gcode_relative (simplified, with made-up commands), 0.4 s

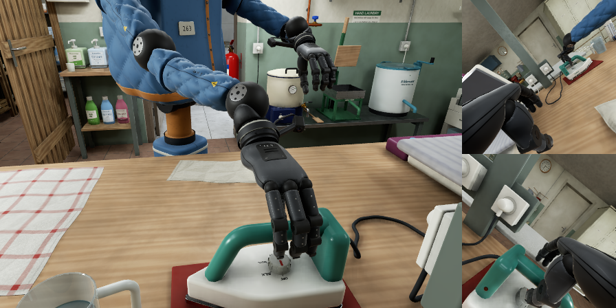R 724 -492 122, 27 -22 -94, 72 -61 34, 57, tips 16 10 123, 27 83 125, 6 84 124, -16 83 121. L 539 9 218, 26 -22 -94, -73 60 -34, 57, tips 17 -10 123, 27 -83 125, 6 -84 124, -16 -84 121. Camera 851 -808 399, -53 73 -42, 81 59 0

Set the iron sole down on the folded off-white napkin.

T1 G91 G1 X-1.7 Y-0.4 Z1.6 A0.0 B0.0 C0.0 S57.8
T2 G91 G1 X0.0 Y0.0 Z0.0 A0.0 B0.0 C0.0 S57.0
